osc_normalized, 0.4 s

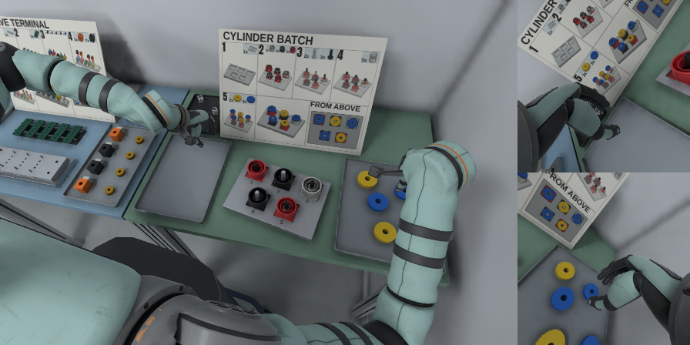R 465 -448 122, 0 0 -100, 99 -16 0, 32, tips 13 17 105, 20 62 106, 6 62 105. L 485 46 87, 0 0 -100, -99 16 0, 36, tips 13 -15 105, 20 -64 106, 6 -64 105. Base. Camera 74 -296 661, 50 24 -83, 32 -94 -8

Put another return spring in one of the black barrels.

[0.000, 0.000, 0.000, 0.000, 0.000, 0.000, 0.19, 0.000, 0.000, 0.000, 0.000, 0.000, 0.000, 0.000, 0.000, 0.000, 0.457, 0.345, -0.028, -0.008, -0.008, 0.040, 0.11, 0.000, 0.000, 0.000, 0.000, 0.000, 0.000, 0.000, 0.000, 0.000, 0.000, 0.000, 0.000]
